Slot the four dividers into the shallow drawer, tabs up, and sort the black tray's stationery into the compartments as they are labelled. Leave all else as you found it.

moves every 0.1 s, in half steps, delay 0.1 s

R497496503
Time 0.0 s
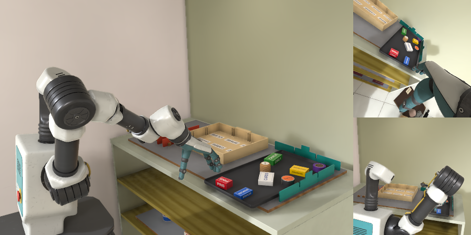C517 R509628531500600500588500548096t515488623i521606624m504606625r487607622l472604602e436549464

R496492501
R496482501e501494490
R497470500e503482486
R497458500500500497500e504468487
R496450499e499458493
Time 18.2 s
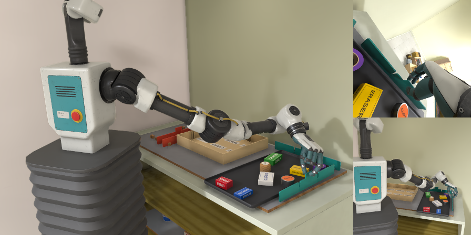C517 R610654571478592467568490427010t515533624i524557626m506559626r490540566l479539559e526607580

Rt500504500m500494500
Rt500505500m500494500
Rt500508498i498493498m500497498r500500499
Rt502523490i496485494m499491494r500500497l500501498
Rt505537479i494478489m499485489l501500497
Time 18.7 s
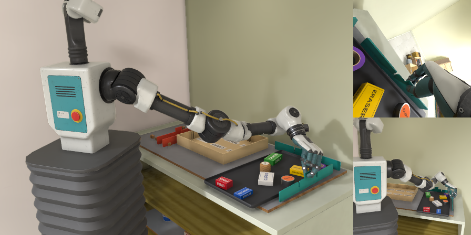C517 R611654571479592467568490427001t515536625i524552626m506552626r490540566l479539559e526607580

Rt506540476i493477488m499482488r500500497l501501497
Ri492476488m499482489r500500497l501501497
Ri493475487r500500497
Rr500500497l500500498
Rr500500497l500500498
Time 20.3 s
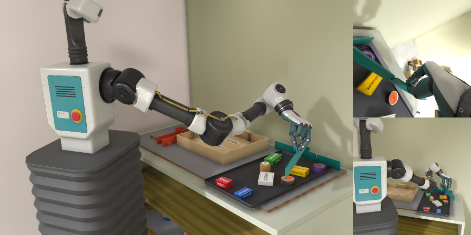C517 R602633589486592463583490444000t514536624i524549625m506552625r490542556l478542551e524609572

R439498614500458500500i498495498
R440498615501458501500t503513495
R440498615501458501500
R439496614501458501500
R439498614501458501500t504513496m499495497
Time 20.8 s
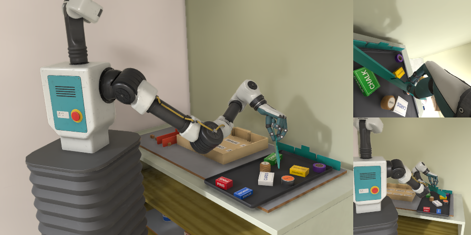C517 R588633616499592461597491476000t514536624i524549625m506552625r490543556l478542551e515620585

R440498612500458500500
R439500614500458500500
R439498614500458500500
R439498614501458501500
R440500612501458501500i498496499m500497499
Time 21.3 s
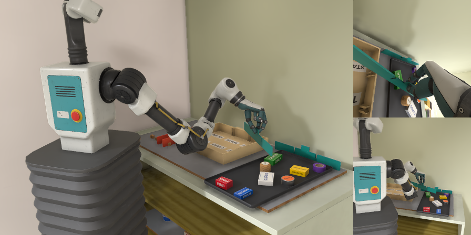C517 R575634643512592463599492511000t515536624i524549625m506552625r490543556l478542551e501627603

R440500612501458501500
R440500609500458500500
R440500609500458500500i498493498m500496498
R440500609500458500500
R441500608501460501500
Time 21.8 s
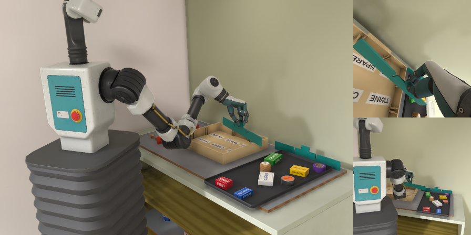C517 R561634671523592469590492544000t515537624i524551626m506553625r490543556l478542551e487628619

R443500604501462501500
R454510581501470501500
R471524550501480501500
R486528520500490500500
hold
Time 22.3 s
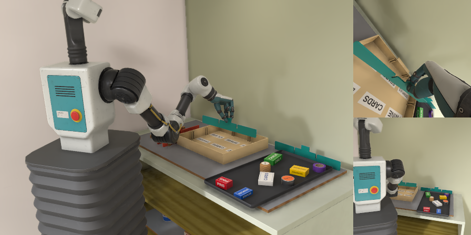C517 R552638690529592475576493564000t515537624i524550626m506553625r490543556l478542551e479626625

R499502499
hold
hold
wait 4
R500496497
hold
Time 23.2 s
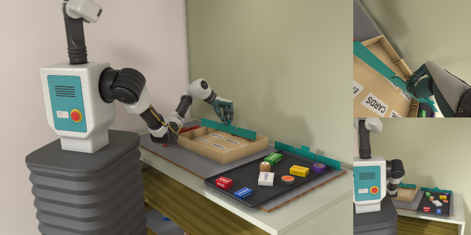C517 R552640691529592476576493565000t515537624i524550626m506553625r490543556l478542551e479626625

hold
hold
R496478499
R496462499500502500500
R497464500500510497500
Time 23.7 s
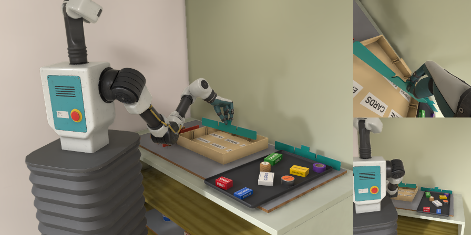C517 R552638690529592475576493565000t515537624i524550626m506553625r490543556l478542551e480626625

R499484501500520494500
R499502504500522494500t504513495i499495498m499495497
R499508504500520494500
R499516501
R499522499500506497500m500497499
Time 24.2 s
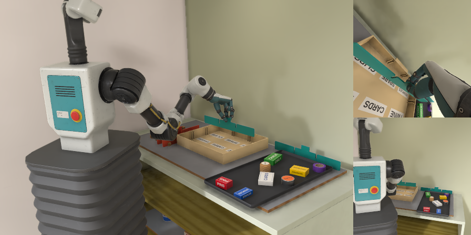C517 R552637691529591471584490553000t515536624i524549625m505552625r490543556l478542551e479623629

R497516497
R497506497
hold
hold
Ri499497499m500496498
hold
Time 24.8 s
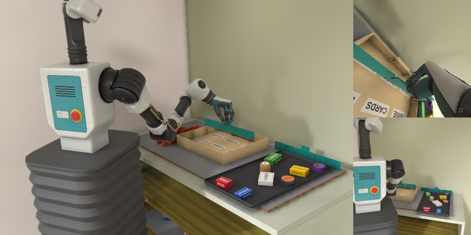C517 R552640691529591471584490553000t515536624i524549625m506552625r490543556l478542551e478624628

hold
R497496500501502501500
R500496500503506503500
R500496500503508506500
R500496500503508506500
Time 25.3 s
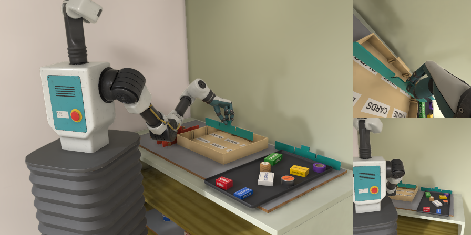C517 R552640691528592471585490551000t515537624i525550626m506552625r490543556l478542551e478624629

hold
R497498500
R496502499
R496506499
R499508496
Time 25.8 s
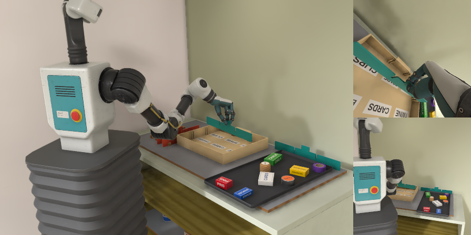C517 R553640691524593471587492548000t516537624i525550626m506552625r490543556l478542551e479623629

R500508494
R501506496
R500504497
R499504499499500499500
R496506499497500497500
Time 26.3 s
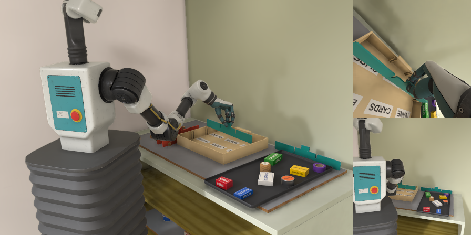C517 R553643691524593471587492548000t516537624i525550626m506552625r490543556l478542551e479624628

R496506499
R494506500497500497500
R496506501
R494508503496500499500
hold
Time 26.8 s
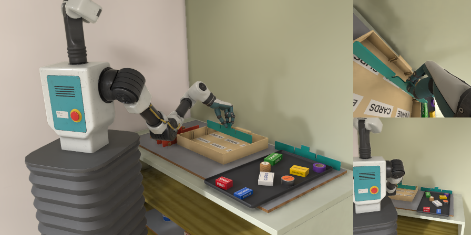C517 R553643691526592470587491548000t515537624i525550626m506552625r490543556l478542551e479623629

hold
hold
R496494499500498500500
R494482497500496500500
R494476497503492500500
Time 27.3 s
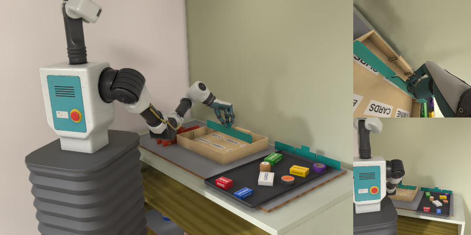C517 R553643691527591469587491549000t516537624i525550626m506552625r490543556l478542551e478623629

R494472497503490500500
hold
hold
hold
R497496500501500499500
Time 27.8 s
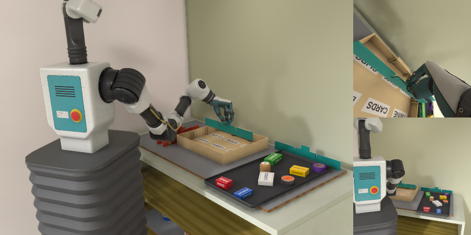C517 R552640691528591471584491553000t516537624i525550626m506552625r490543556l478542551e478624628

hold
hold
hold
R499496499503500503500
R501496499507500504500
R503500497507500504500
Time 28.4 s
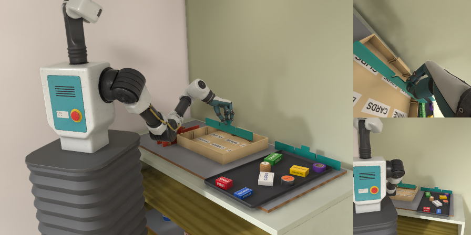C517 R552640691528592472584490553000t516537624i525550626m506552625r490543556l478542551e478624628

R500506497
R499510496
R499508496
R500506494
R499504496
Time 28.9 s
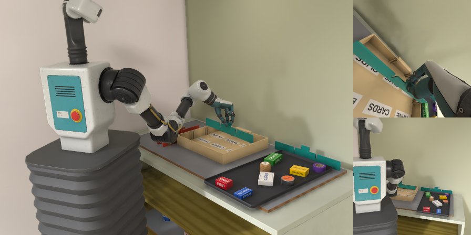C517 R553642691527593475584490553000t516537624i525550626m506552625r490543556l478542551e479625627

R499504499499500499500
R497504500497500497500t503514496i498495498
R496506501497500497500
R496504501497500497500
R494504500496500499500
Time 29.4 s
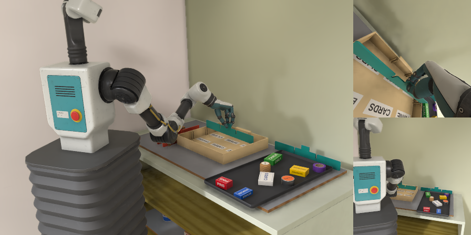C517 R553644691528592473584490553000t516537624i524550625m506552625r490543556l478542551e478626627

R496502501496500499500
R496500501
hold
hold
hold
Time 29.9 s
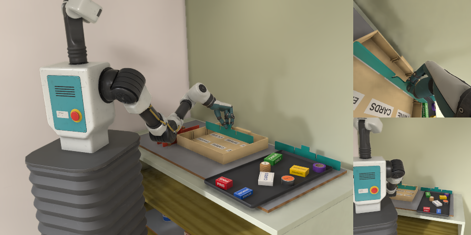C517 R553645691528592471584491553000t515537624i524550625m506552625r490543556l478542551e478625627

Rt505524490i497491497m499491495r500500501l501500501
Rt507537480i495484493m499485491
R497500500t508543473i493480490m498481488
R499504499t508542474m499481488
R499508499i494479489r500500499l500500499
R497510497
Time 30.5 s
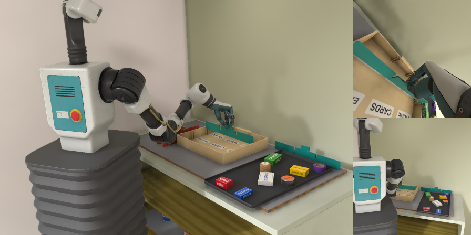C517 R553645691528592471584490553000t515539624i524550626m506552625r490543557l479542552e478625627

R496510499
R497510500
R497510500
R496512501
R494512500
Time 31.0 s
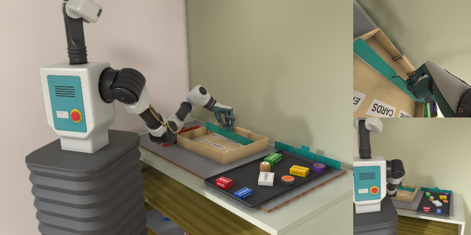C517 R553648691528592472584490553000t515539623i525550626m506553625r490543556l478542551e478626626

R494512500
R496514501t509541475m498480487
R496514501
R494516503
R496518501
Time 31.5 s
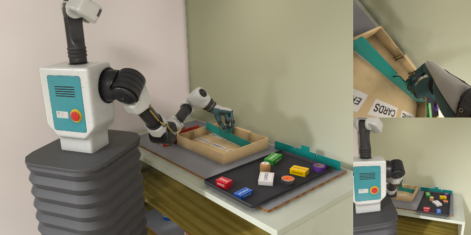C517 R553650691529592472584490553000t515539623i525550626m506553625r490543556l478542551e478627626

R496518501
R496518501
R496520501
R497516500
R499514499
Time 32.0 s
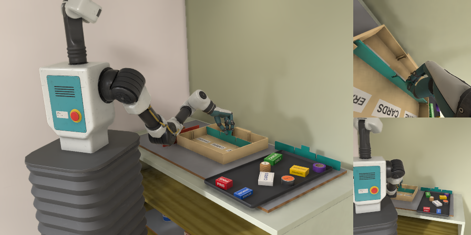C517 R552653691529592472584490553000t515539624i525550626m506552625r490543556l478542551e477627626

R499516499
R499518499
hold
hold
R499506499t505523490i496489495m499489494
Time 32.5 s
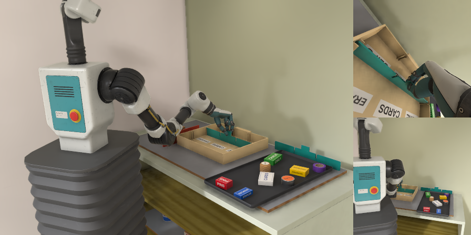C517 R552654691529591472584489553000t515539623i525550626m506552625r490543556l478542551e477627625

R499498499t500501500i500501500m500499500
R499496499t500498500i500502500m500502500
R499492499t500496500i500505500m500504500
R497472497t500491500i500512500m500510500r500499502l500499501
R501448496t500484500i500518500m500516500r500497503l501497503
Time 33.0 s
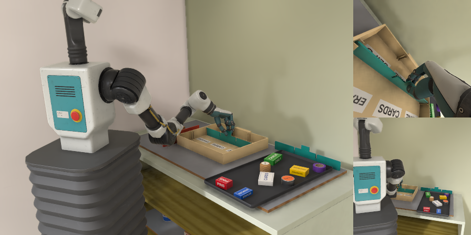C517 R552653691528592471584491553008t515534624i525556626m507557625r490542556l478542551e477627626

R522434480501498499500t500489500i500514500m500512500r500498506l501498505
R548442460503496500500t500495500i499508500r500499504l500499503
R573464437504496501500t500501500i499502500r500500503l500500502
R587482426506494503500r500500502l500500503
R594496422504494504500r500500502
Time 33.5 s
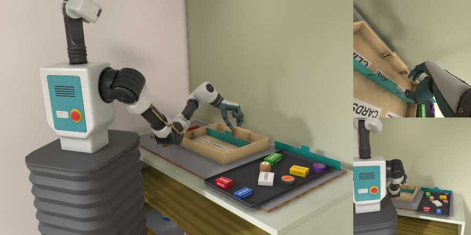C517 R565643681528592474583490555030t515524624i524570626m507569625r490540562l478539556e488627619

R594496424506494503500r500500502l500500503
R590496426506494503500r500500502
R591496424504494501500r500500502
R593496423504494501500r500500502l501500501
R594498422506494503500
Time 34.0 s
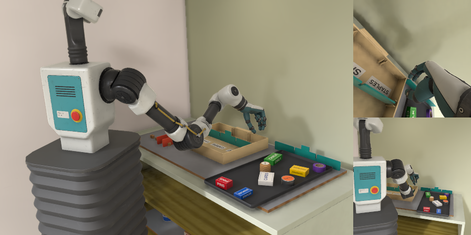C517 R586643665527594479580490559030t515524624i524570626m507569625r490540565l478539559e502626605

R593498423506494503500
R593498423506494503500
R591496424506494503500
R593496423506494503500
R590496426506494503500
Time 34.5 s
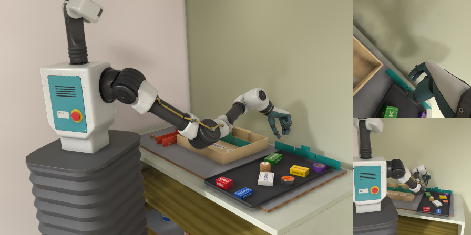C517 R611643646525596485577490563030t515524624i524570626m507569625r490540566l479539560e519615587

R586496430504494501500
R567496443504496501500
R548496457503496500500
R522496477
hold
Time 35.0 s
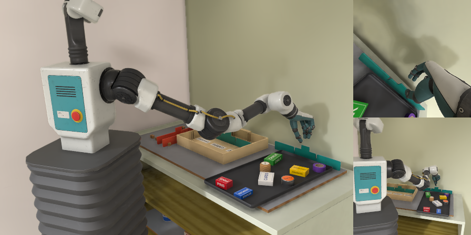C517 R626644634524596489575489565030t515524624i524570626m507569625r490540566l479539560e525606586

hold
hold
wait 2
R494496500
hold
hold
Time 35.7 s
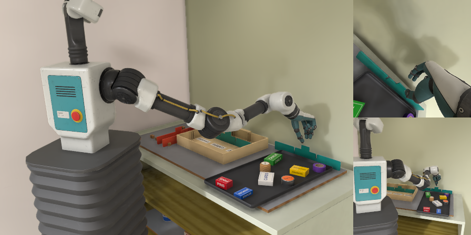C517 R626644634524596489575489565030t515524624i524570626m507569625r490540566l479539560e525606586

hold
R496518499t500504500i500494499m500496500
R497540497
R497554497t500504500i500494500m500496500
R496546499t500503500i500496500m500495500
R496528499t500503500i500496500
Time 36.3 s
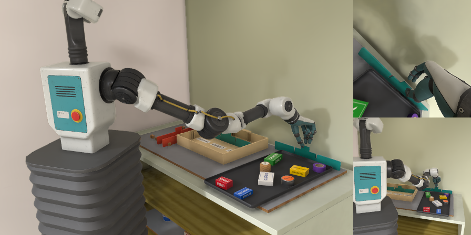C517 R626651633524596489575489565021t515528624i524563625m507565625r490540566l479539560e524607589

R496508499t500503500i499495500m500495500
Rt500504500m500495500
Ri500496500m500495500
Rt500504500i500495500m500495500
Rt500504500i500495500m500495500
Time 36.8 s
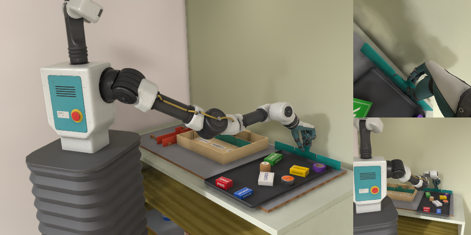C517 R626654633524596488575489565009t515533624i524557625m507557625r490540566l479539560e524608589

Rt500504500i500495500m500495500
Rt500504500i500496500m500495500
Rt500501500i500499500m500499500
Rt501516494i498492496m499494496r500500498l500500499
Rt504532484i496485492m498487491r500500497l500500497
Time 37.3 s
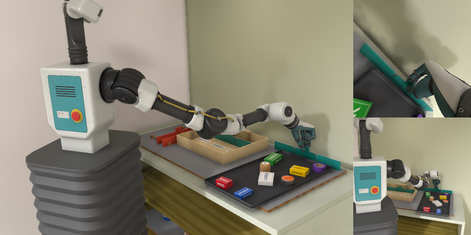C517 R626654634524596488575489565002t515536625i524553626m507552626r490540566l479539560e524608589

Rt506540476i495480489m498481488
Rr500500497l501500497
Rt506539477i494480490m496480488r500500497l501501498
Rt506538478l501501498
Ri495478489r500500497l500500498
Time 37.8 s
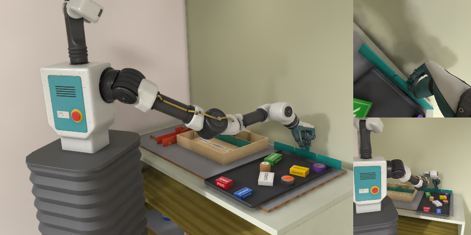C517 R626654634524596488575489565000t515540623i523552625m506552625r490540561l479540555e524608589

hold
Rm498480487r500501497l500500498
hold
hold
Ri494479489r499501498l500501498
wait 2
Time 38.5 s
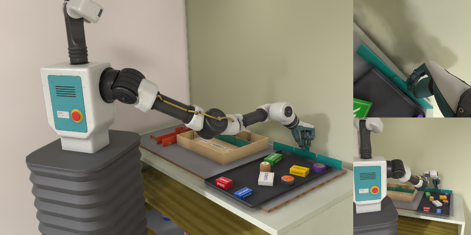C517 R626654634524596488575489565000t515539623i524552625m506552625r490541556l479541551e524608589

R494468497t505532483i495482491m498484490r500502499l500501499
R494440497t504525489i496486494m499487493
R496406496t503521491i497488495m499489494
R490396499t503518493i498490495m499491495
R462410516t503516494i499490496m501492496
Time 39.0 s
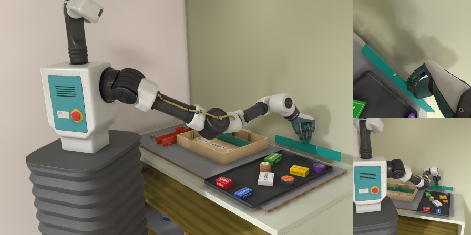C517 R626643633524596488575489565000t515538624i523552626m506552625r490543556l478542550e525606586

R425442533t502514495i498492497m499493497
R397474545t502513495
R390488549t501512496i497493497m499494497
R387496552500500503500
R386498553i498494497
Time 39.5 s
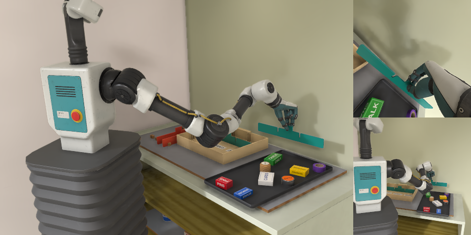C517 R605633643525596488575489565000t515537624i523551625m506552625r490543556l478542550e522612577

R386498553t502512496m500495497
R386498553
R387500552499500501500t502511496i499494498
R387500552
R387500552
